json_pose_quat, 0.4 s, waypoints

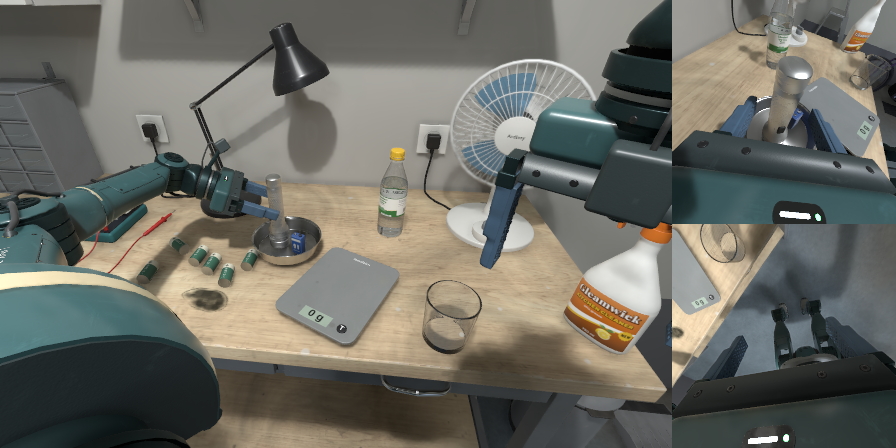R 350 43 319, 0 0 -100, 0 -100 0, 110. L 490 575 123, 68 -60 -42, -66 -75 -1, 73. Camera 97 58 494, 63 54 -55, 65 -76 0
{"right": {"position": [0.350, 0.043, 0.319], "rotation": [0.000, -1.000, 0.000, 0.000], "gripper": 0.110}, "left": {"position": [0.490, 0.575, 0.123], "rotation": [0.187, 0.787, -0.302, 0.505], "gripper": 0.073}}

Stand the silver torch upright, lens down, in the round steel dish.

{"left": {"position": [0.445, 0.616, 0.151], "rotation": [0.187, 0.787, -0.303, 0.504], "gripper": 0.080}}
